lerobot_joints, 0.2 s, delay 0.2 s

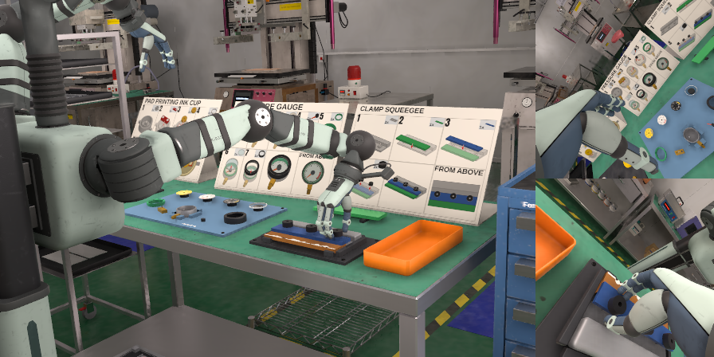R joints 105 7 -18 45 58 -105 115, 485 -383 847, 1 -1 -100, -98 21 -1, 35, tips 13 16 104, 20 64 105, 5 63 105, -8 34 55. L joints 170 17 56 86 74 -42 -27, 442 124 1218, 0 0 -100, -100 0 0, 81, tips 13 10 103, 18 -89 104, 3 -89 105, -11 -90 102. Torso joints 627. Base. Camera -610 -1126 1298, 74 63 -24, 64 -77 -6
{"right_j1.pos": 105.1, "right_j2.pos": 7.0, "right_j3.pos": -17.6, "right_j4.pos": 45.0, "right_j5.pos": 57.6, "right_j6.pos": -104.6, "right_j7.pos": 115.1, "right_grip.pos": 43, "right_thumb_x.pos": 12.6, "right_thumb_y.pos": 15.7, "right_thumb_z.pos": 104.4, "right_index_x.pos": 19.6, "right_index_y.pos": 63.5, "right_index_z.pos": 104.8, "right_middle_x.pos": 5.4, "right_middle_y.pos": 62.5, "right_middle_z.pos": 105.0, "right_ring_x.pos": -8.2, "right_ring_y.pos": 34.0, "right_ring_z.pos": 55.2, "left_j1.pos": 169.9, "left_j2.pos": 16.9, "left_j3.pos": 55.9, "left_j4.pos": 86.3, "left_j5.pos": 74.0, "left_j6.pos": -41.7, "left_j7.pos": -27.2, "left_grip.pos": 100, "left_thumb_x.pos": 12.6, "left_thumb_y.pos": 10.3, "left_thumb_z.pos": 103.3, "left_index_x.pos": 17.7, "left_index_y.pos": -89.0, "left_index_z.pos": 104.3, "left_middle_x.pos": 3.4, "left_middle_y.pos": -89.5, "left_middle_z.pos": 105.3, "left_ring_x.pos": -10.6, "left_ring_y.pos": -90.1, "left_ring_z.pos": 102.1, "t1.pos": 627.3, "forward.pos": 0.0, "left.pos": 0.0, "turn_left.pos": 0.0}

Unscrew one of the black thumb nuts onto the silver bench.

{"right_j1.pos": 105.7, "right_j2.pos": 11.0, "right_j3.pos": -14.3, "right_j4.pos": 43.3, "right_j5.pos": 55.2, "right_j6.pos": -107.2, "right_j7.pos": 127.0, "right_grip.pos": 43, "right_thumb_x.pos": 13.2, "right_thumb_y.pos": 15.7, "right_thumb_z.pos": 104.4, "right_index_x.pos": 19.6, "right_index_y.pos": 63.6, "right_index_z.pos": 105.0, "right_middle_x.pos": 5.4, "right_middle_y.pos": 62.4, "right_middle_z.pos": 105.0, "right_ring_x.pos": -8.2, "right_ring_y.pos": 34.0, "right_ring_z.pos": 55.3, "left_j1.pos": 169.9, "left_j2.pos": 16.5, "left_j3.pos": 55.7, "left_j4.pos": 85.7, "left_j5.pos": 74.1, "left_j6.pos": -42.0, "left_j7.pos": -27.6, "left_grip.pos": 100, "left_thumb_x.pos": 12.6, "left_thumb_y.pos": 10.3, "left_thumb_z.pos": 103.3, "left_index_x.pos": 17.7, "left_index_y.pos": -89.0, "left_index_z.pos": 104.3, "left_middle_x.pos": 3.4, "left_middle_y.pos": -89.5, "left_middle_z.pos": 105.3, "left_ring_x.pos": -10.6, "left_ring_y.pos": -90.1, "left_ring_z.pos": 102.1, "t1.pos": 625.9, "forward.pos": 0.0, "left.pos": 0.0, "turn_left.pos": 0.0}
